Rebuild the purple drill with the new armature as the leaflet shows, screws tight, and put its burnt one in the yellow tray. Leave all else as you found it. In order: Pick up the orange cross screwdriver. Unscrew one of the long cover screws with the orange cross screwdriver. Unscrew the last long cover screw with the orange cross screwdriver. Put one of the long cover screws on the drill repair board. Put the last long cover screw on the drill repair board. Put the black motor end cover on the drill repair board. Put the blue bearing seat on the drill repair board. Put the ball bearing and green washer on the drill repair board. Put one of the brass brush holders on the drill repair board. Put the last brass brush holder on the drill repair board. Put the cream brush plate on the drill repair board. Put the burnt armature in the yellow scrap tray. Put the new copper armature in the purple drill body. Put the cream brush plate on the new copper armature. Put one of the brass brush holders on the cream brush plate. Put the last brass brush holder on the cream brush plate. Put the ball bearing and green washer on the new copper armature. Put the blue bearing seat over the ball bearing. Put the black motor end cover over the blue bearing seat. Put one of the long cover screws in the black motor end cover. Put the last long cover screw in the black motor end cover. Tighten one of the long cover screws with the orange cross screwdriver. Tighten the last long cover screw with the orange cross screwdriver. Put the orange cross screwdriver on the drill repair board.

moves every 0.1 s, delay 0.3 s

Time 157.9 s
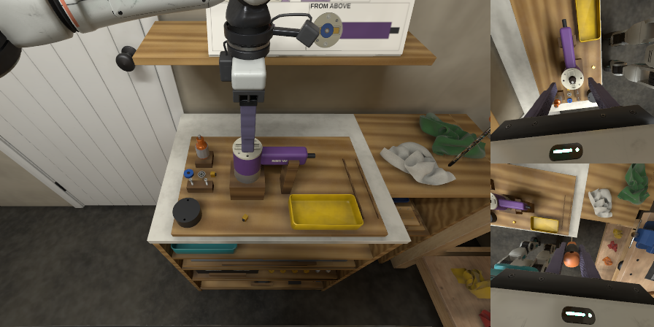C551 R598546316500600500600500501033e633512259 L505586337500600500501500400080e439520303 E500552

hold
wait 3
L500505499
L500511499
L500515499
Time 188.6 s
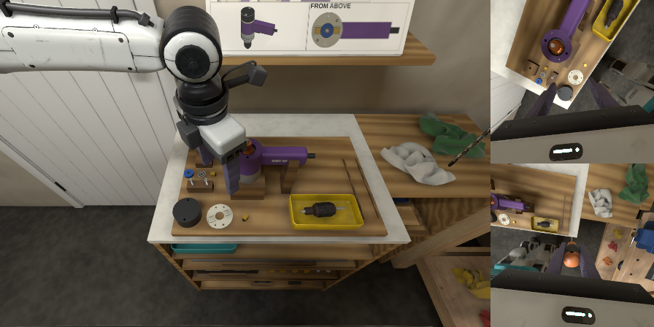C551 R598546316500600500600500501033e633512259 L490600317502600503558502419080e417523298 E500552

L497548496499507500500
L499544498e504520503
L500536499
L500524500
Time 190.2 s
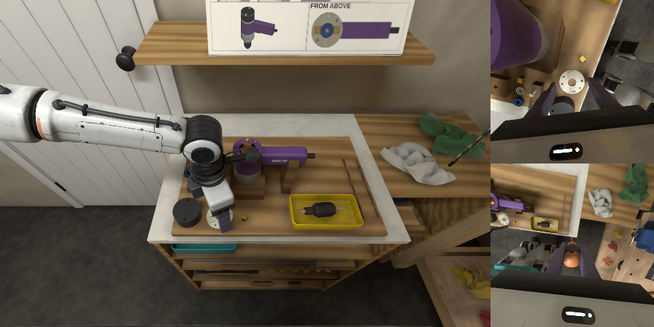C551 R598546316500600500600500501033e633512259 L488632313500600500543500410080e418540299 E500552

hold
hold
L500500501500500500480
hold
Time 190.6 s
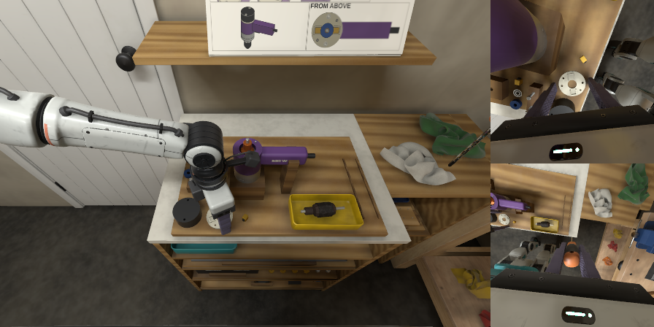C551 R598546316500600500600500501033e633512259 L488636313500600500543500410080e419542299 E500552

hold
hold
hold
hold
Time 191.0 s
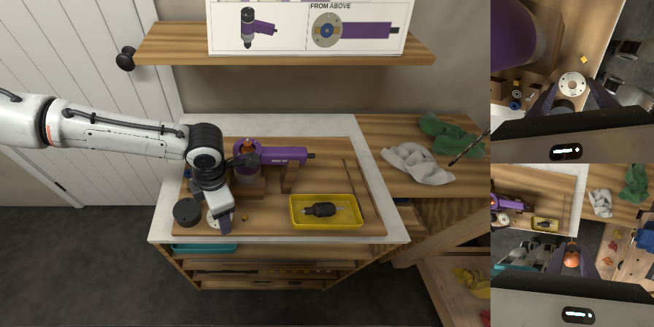C551 R598546316500600500600500501033e633512259 L488636313500600500543500409080e419542299 E500552

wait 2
L500493500500500500490
L500485500
L500475500
L500466499
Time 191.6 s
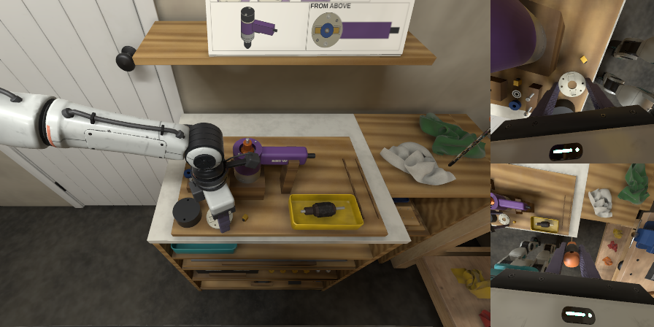C551 R598546316500600500600500501033e633512259 L488636313500600500543500409067e419541299 E500552

L500458500e496475498
L501453501500501501500
L502452503500504501500
L504452505499506500500
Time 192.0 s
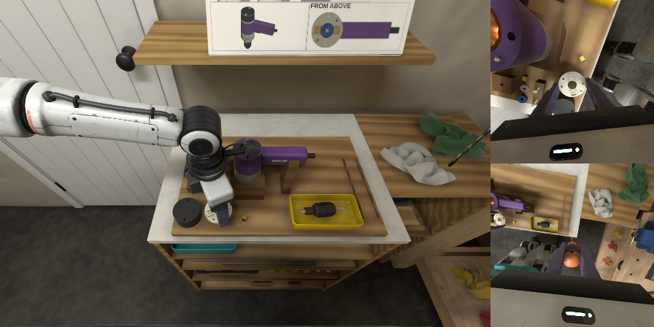C551 R598546316500600500600500501033e633512259 L488623313500600500543500410067e417533299 E500552

L506452507499508500500
L508454511500511500500e509476499
L515463519500514500500
L522472528500515501500
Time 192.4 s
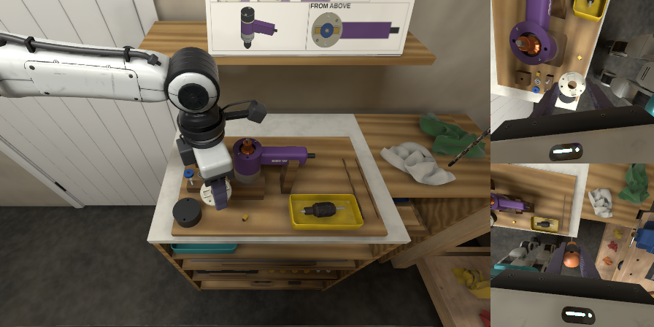C551 R598546316500600500600500501033e633512259 L489601315500600500536500407067e417523298 E500552

L526486534500514501500
L527497535501513500500
L522504530502511499500
L516507522502508499500
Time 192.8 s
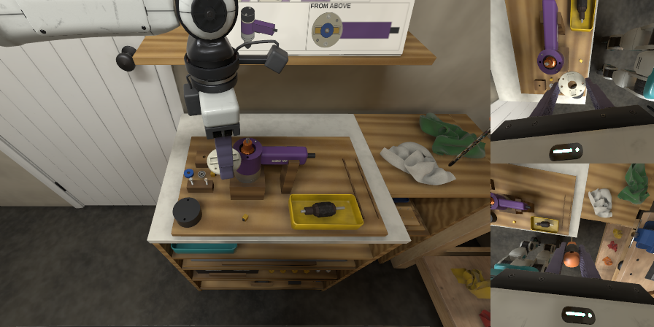C551 R598546316500600500600500501033e633512259 L497586325500600499516499401067e429518301 E500552

L509509513501504500500
L503510504
L500506501
L499502500
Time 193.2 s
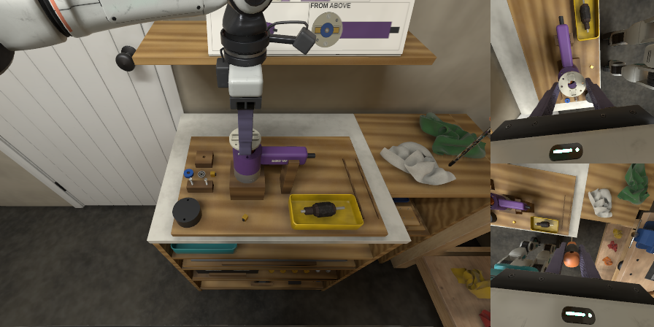C551 R598546316500600500600500501033e633512259 L505588336500600499501499400067e439521303 E500552

hold
hold
hold
L500500500
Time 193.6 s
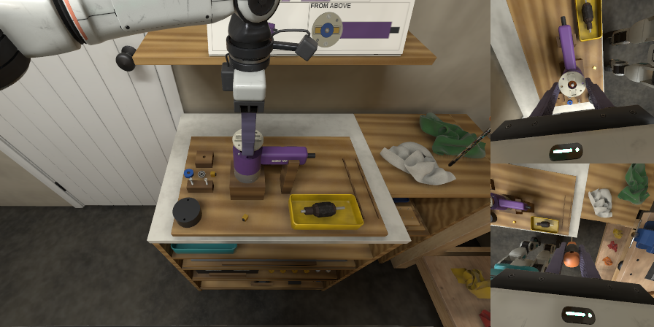C551 R598546316500600500600500501033e633512259 L506590337500600500500500400067e439522303 E500552

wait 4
L500501499
L500503499
L500505500
L500506501
L500505500
L500505500
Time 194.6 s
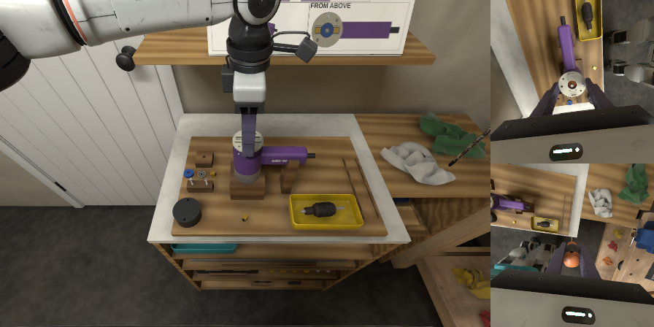C551 R598546316500600500600500501033e633512259 L506591337500600500501500400067e439523303 E500552

L500505500
L500505500
L500505500e500500500
L500505500e500500500
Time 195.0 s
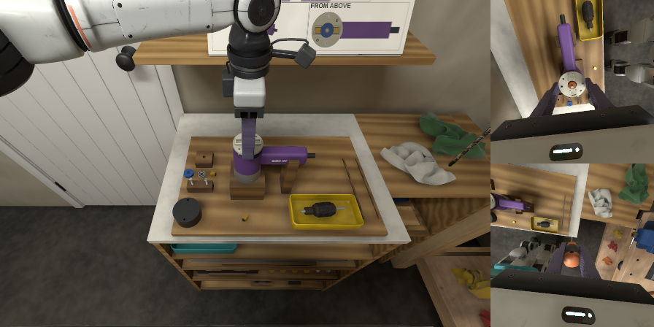C551 R598546316500600500600500501033e633512259 L506593337499600500501500400067e439524303 E500552

L500504500e500500500
L500505500
L500504500
hold
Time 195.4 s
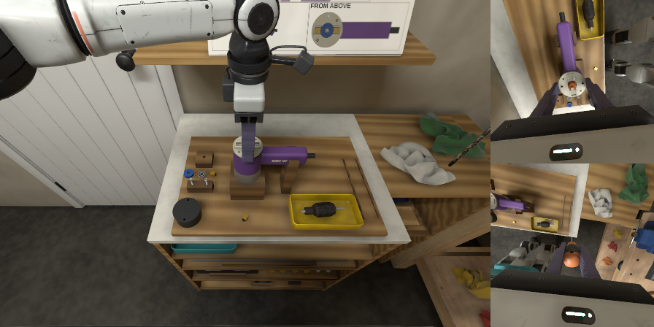C551 R598546316500600500600500501033e633512259 L506596337499600500501500400067e439524303 E500552

L500500500
hold
hold
hold
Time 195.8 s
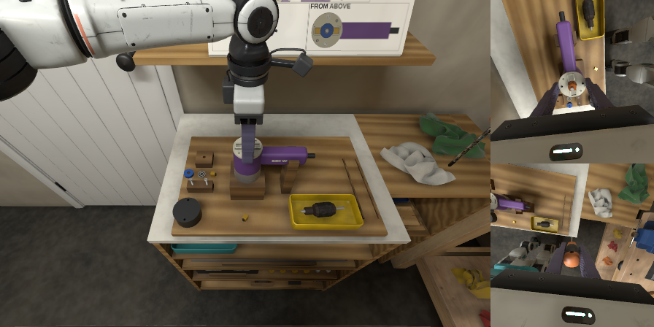C551 R598546316500600500600500501033e633512259 L506596337500600500500500400067e439524303 E500552

hold
hold
L500500500500500500513
hold
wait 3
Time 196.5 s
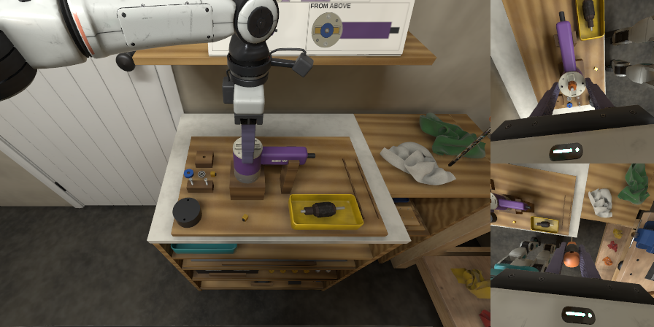C551 R598546316500600500600500501033e633512259 L505596337500600500501500400079e439524303 E500552

L500495500
L500488500
L498481501
L495476502500501500460
L483482506500501500460
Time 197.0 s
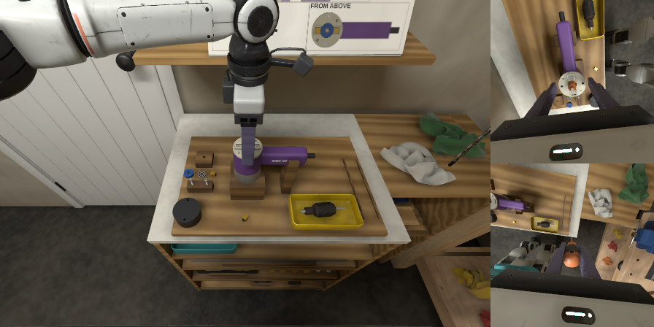C551 R598546316500600500600500501033e633512259 L506595337500600500500500400080e439523303 E500552

L469493511500500500460
L462507513e472502496
L460518514500500500460
L468529512
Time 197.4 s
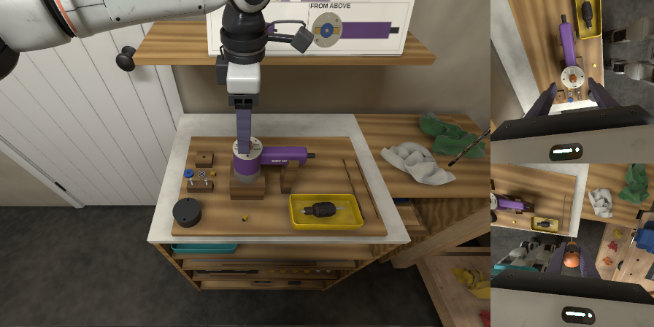C551 R598546316500600500600500501033e633512259 L500587339500600500500500400072e433521302 E500552

L477539508
L485545505500499500500
L489547504e495520500
L493547503
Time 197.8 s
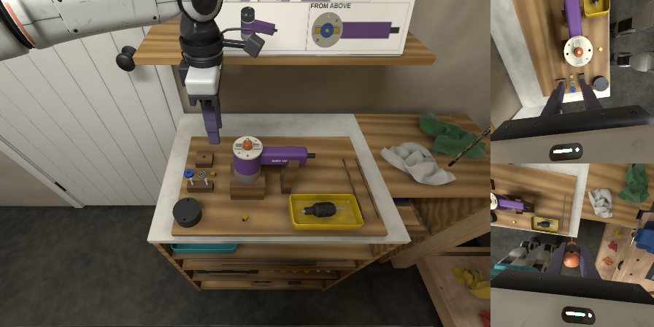C551 R598546316500600500600500501033e633512259 L485596344500600500500500400040e423527301 E500552

L496545502
L499539501
L500532500
L500522500
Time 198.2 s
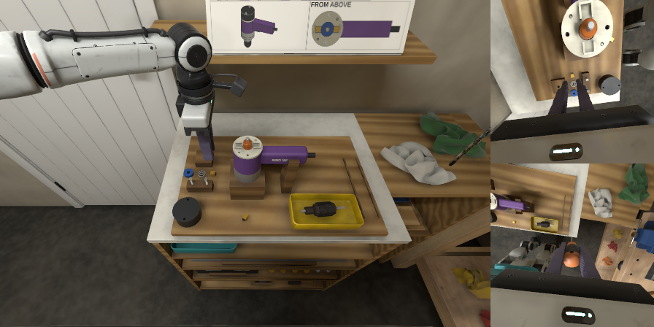C551 R598546316500600500600500501033e633512259 L480617345500600500501500400021e422536301 E500552

L501514499
L500507500
L500502500
hold
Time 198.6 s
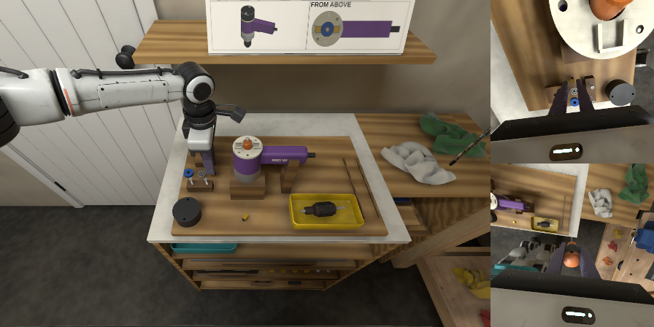C551 R598546316500600500600500501033e633512259 L480629346500600500501500400021e423542301 E500552

hold
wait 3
L499504500
L498507500
L499509500
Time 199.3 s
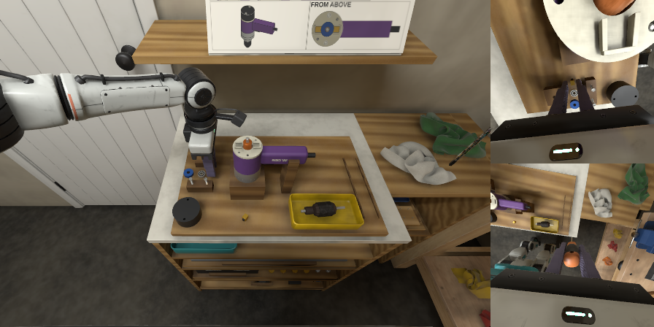C551 R598546316500600500600500501033e633512259 L480631345500600500501500400021e423543301 E500552

L500508500e502501500
hold
L500501499
hold
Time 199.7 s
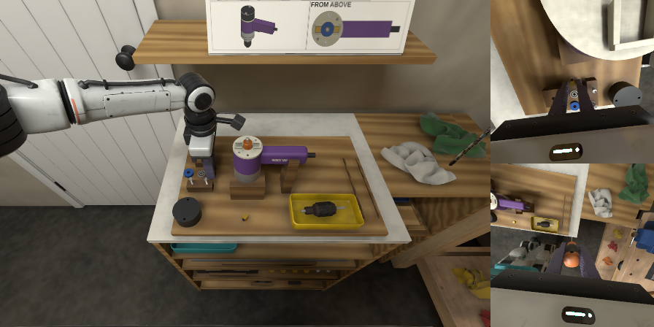C551 R598546316500600500600500501033e633512259 L480634345500600500501500400021e424544301 E500552

L500500500500500500486
hold
L500500500
hold
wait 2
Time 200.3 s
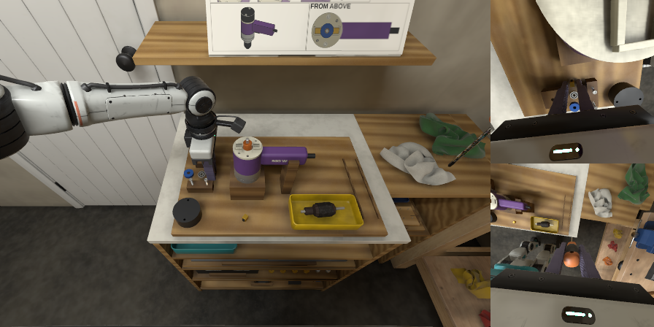C551 R598546316500600500600500501033e633513259 L480635345500600500501500400021e424545301 E500552

hold
L500500500500500500496
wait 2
L500493500
L500484500
L500472500
L500463500
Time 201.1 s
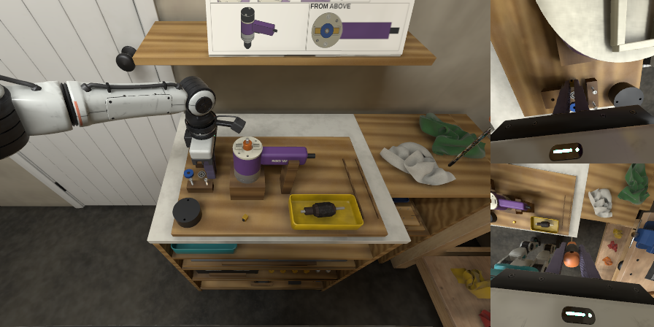C551 R598546316500600500600500501033e633512259 L480635345500600500501500400010e424544301 E500552

L501455500e495475500
L503450499e499473500
L507449497e502476500
L510450495e505476500
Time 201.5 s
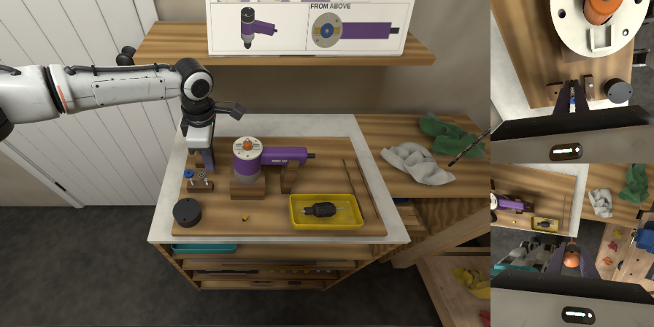C551 R598546316500600500600500501033e633512259 L480621345500600500501500400010e421536300 E500552

L514451495e509475500
L519454493e515476501
L529467488
L535481484
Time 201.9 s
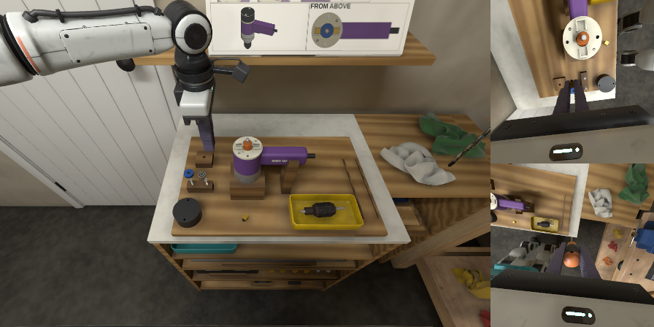C551 R598546316500600500600500501033e633513259 L483598344500600501500501400010e423525300 E500552

L530499485
L520513490
L509516496
L502513499
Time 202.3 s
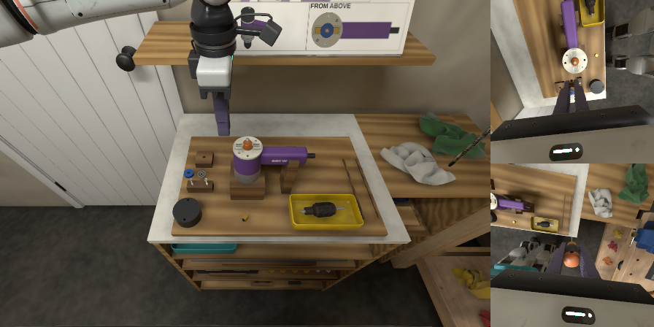C551 R598546316500600500600500501033e633512259 L496586339500600500500500400010e432520302 E500552

L500507500
hold
hold
hold
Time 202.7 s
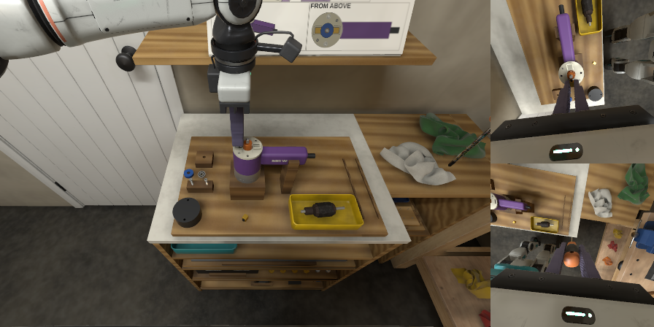C551 R598546316500600500600500501033e633512259 L500592337500600500501500400010e433523302 E500552

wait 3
L500500500500501500500
hold
L500501500500501500500
L500503499500501500500
L500504499
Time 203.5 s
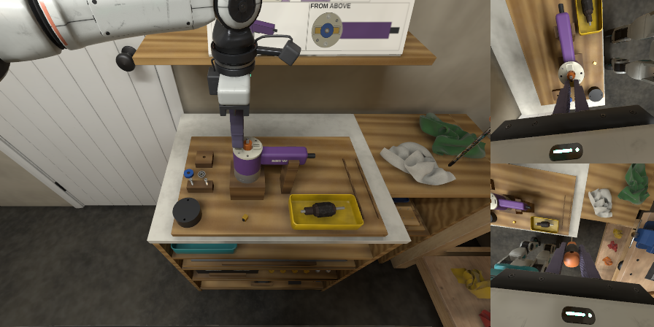C551 R598546316500600500600500501033e633512259 L500592337500600500500500400010e433523302 E500552

L500504500
L500504500
L500504500
hold
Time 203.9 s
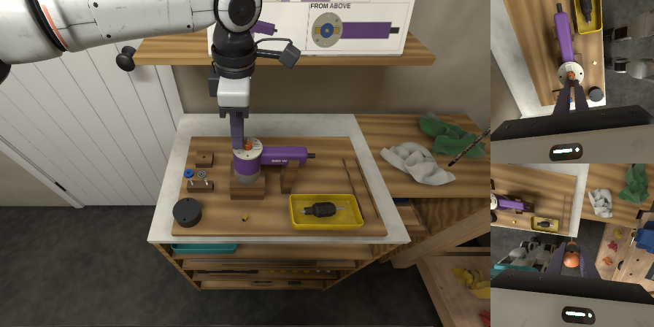C551 R598546316500600500600500501033e633512259 L500593337500600500499500400010e433524302 E500552

hold
L500500500
hold
hold
hold
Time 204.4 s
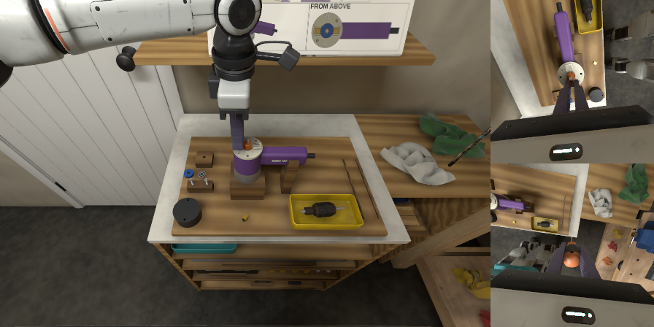C551 R598546316500600500600500501033e633513259 L500593337500600500499500400010e433524303 E500552

L500500500500500500511
hold
hold
hold
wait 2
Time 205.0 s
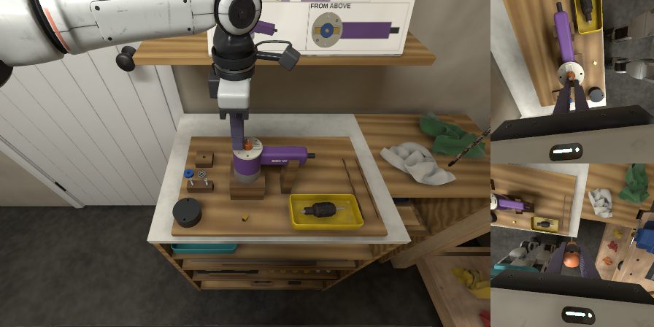C551 R598546316500600500600500501033e633512259 L500593337500600500499500400011e433524303 E500552

hold
L500496500
L500490500
L501485495500496500500
L502483489500491500500
L503488484500487500500
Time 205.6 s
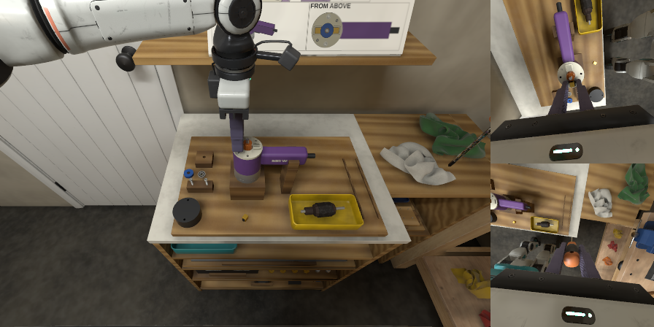C551 R598546316500600500600500501033e633512259 L500592337500600500499500400021e433523302 E500552

L505496480500484500500
L506501478500482500500
L506501479499482500500e500495499
L504503480499482500500e500495499
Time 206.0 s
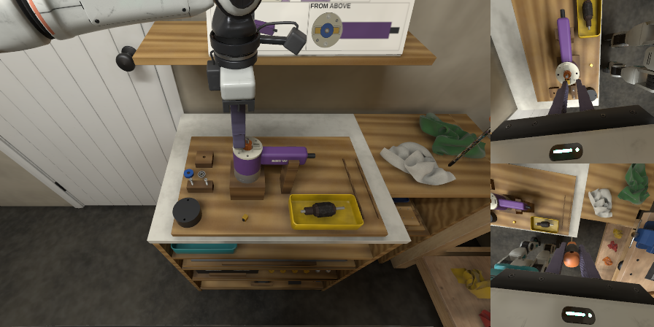C551 R598546316500600500600500501033e633512259 L501586331500600500514500401021e432520302 E500552

L504507481500482500500e499497499
L503512483500482499500
L502516485499482500500
L501522488499482500500
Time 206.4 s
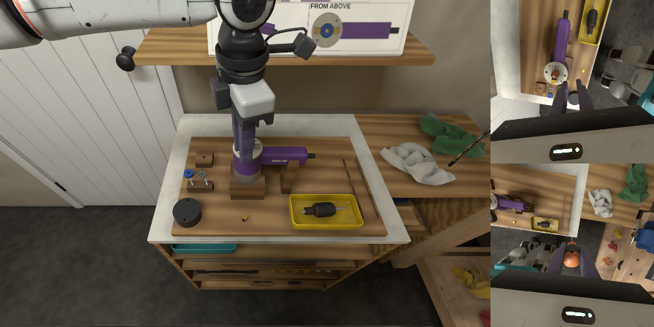C551 R598546316500600500600500501033e633513259 L504588322500600500541501409021e432518301 E500552

L501527490500482500500
L500534491500482500500
L500540491500483499500e502517503
L500545493500487499500e503520503
